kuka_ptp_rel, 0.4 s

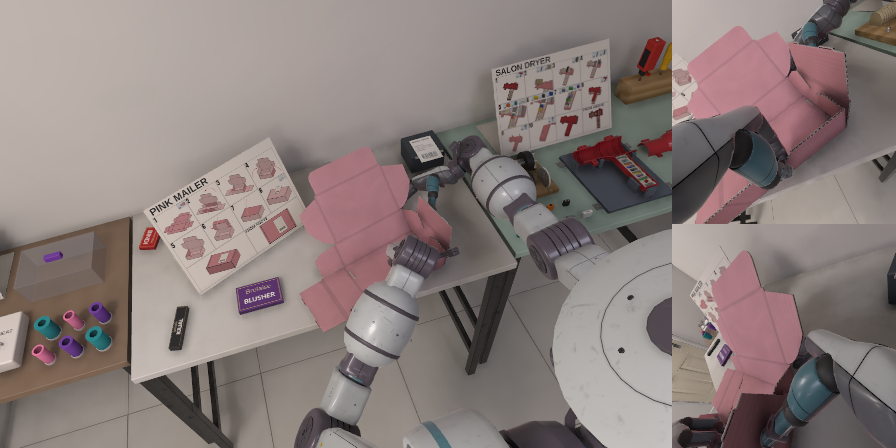R joints 72 9 -11 27 71 -93 0, 831 -95 932, -64 68 -35, 76 49 -43, 114, tips 22 -9 153, 30 125 155, 6 125 155. L joints 45 19 -43 112 12 -98 50, 634 16 915, -9 -2 -100, -99 -6 9, 0, tips 22 -48 153, 25 -65 153, 6 -63 153. Torso joints 535. Base. Camera -27 309 2029, 63 -12 -77, -31 -94 -11

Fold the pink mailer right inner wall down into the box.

R: PTP_REL {A1 -10.45, A2 2.07, A3 2.03, A4 21.49, A5 0.72, A6 -0.60, A7 7.95}
R: GRIP(113.4)
L: PTP_REL {A1 -0.04, A2 0.08, A3 0.09, A4 -0.04, A5 0.11, A6 0.11, A7 -0.04}
